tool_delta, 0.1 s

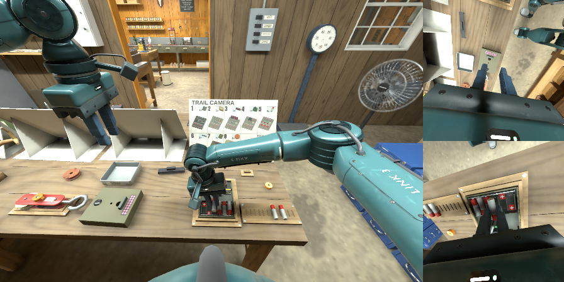R 7 479 283, 22 98 -2, -98 22 3, 13. L -233 194 278, -2 100 2, -2 2 -100, 28. Base. Head 0 37. Camera 1398, 0 61 80, 100 0 0

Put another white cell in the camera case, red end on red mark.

R500500501500500500493 B500500500 E501500
